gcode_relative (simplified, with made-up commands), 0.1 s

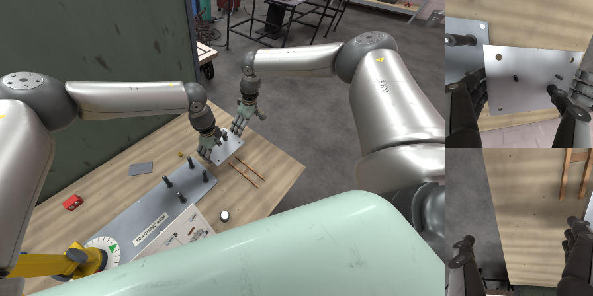R 611 -287 118, 4 -8 -100, -49 87 -9, 126, tips 0 -86 138, 23 84 140, 0 84 140, -23 84 141. L 509 -104 129, 11 -19 -98, 47 -85 22, 100, tips 0 59 145, 23 -58 146, 0 -58 147, -23 -58 147. Base. Camera 127 -22 710, 54 -16 -83, -28 -96 0

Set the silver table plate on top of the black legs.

T1 G91 G1 X-6.6 Y16.6 Z1.1
T2 G91 G1 X-6.0 Y16.0 Z1.9 A0.0 B0.0 C0.0 S84.2
